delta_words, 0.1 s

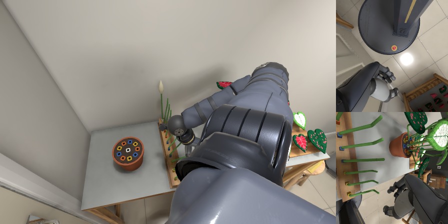R 117 651 292, 11 80 -59, 71 35 61, 20, tips 15 13 124, 22 62 128, 5 34 96, -9 31 69, -18 30 87. L -52 1042 -415, 22 59 -78, 9 -80 -59, 21, tips 15 -29 124, 21 -64 125, 4 -65 125, -12 -65 122, -28 -67 109. Base. Head -56 49. Camera 1636, 0 75 66, 100 0 0

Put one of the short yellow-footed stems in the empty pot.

R right 4 down 19 near 4 cw 1 close 1t500500500i500500500m500500500r500501498l502499496 L right 0 open 1t500500500i500500500m500500501l500500500 B500500500
